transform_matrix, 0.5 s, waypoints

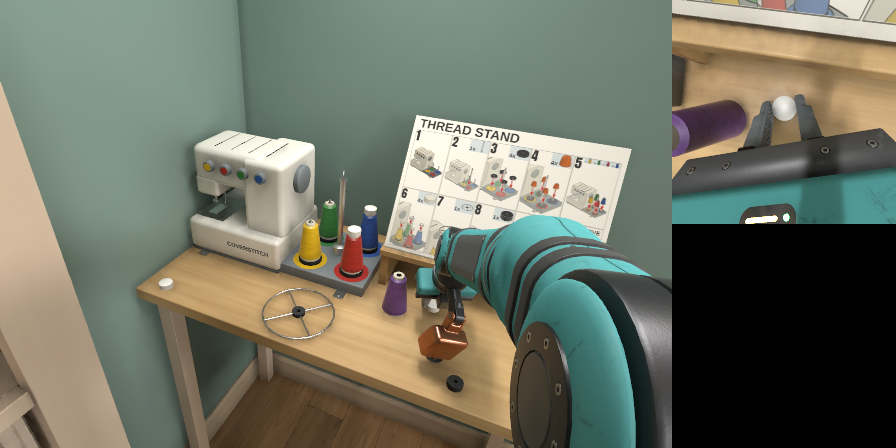R 221 -601 28, 17 -43 -89, -93 -37 0, 29. Base. Camera 164 133 632, 32 -80 -51, -92 -39 4
matrix: 0.326 -0.929 0.174 0.221 -0.824 -0.370 -0.430 -0.601 0.464 -0.003 -0.886 0.028; gripper: 0.029
base: 0.000 0.000 0.000

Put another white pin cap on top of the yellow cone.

matrix: 0.414 -0.884 0.216 0.275 -0.782 -0.467 -0.413 -0.605 0.466 0.002 -0.885 0.129; gripper: 0.000
